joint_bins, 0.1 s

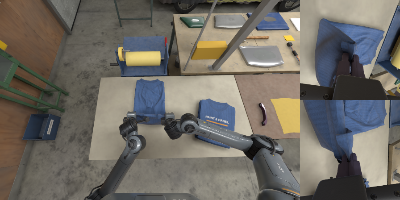R joints 33 39 -74 117 -46 -74 31, 391 -109 233, 52 1 -86, 86 2 52, 4. L joints -14 -3 -35 114 63 -60 55, 397 105 235, 51 1 -86, 86 1 51, 8. Torso joints 693. Base. Head 0 69. Camera 216 0 980, 36 0 -93, 0 -100 0

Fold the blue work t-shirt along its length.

127 127 136 128 119 128 131 0 135 127 128 127 134 124 123 18 129 128 128 128 128 128
